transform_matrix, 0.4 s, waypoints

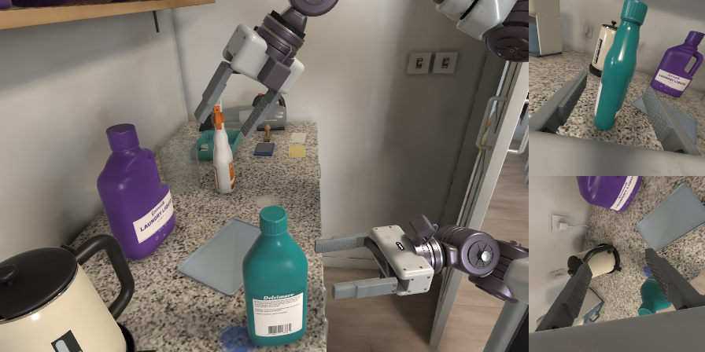R 555 -435 1247, 46 -36 -81, -86 2 -50, 81. L 507 -246 1050, 87 -50 0, -50 -87 0, 85. Camera 806 1 1426, -52 -70 -49, -79 61 -4
right matrix: -0.200 -0.865 0.460 0.555 -0.932 0.024 -0.361 -0.435 0.301 -0.502 -0.811 1.247; gripper: 0.081
left matrix: 0.000 -0.501 0.866 0.507 0.000 -0.866 -0.501 -0.246 1.000 0.000 0.000 1.050; gripper: 0.085

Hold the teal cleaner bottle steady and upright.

right matrix: -0.442 -0.841 0.313 0.569 -0.879 0.336 -0.338 -0.406 0.179 -0.425 -0.888 1.235; gripper: 0.077
left matrix: 0.002 -0.508 0.861 0.507 -0.003 -0.861 -0.508 -0.247 1.000 -0.002 -0.004 1.050
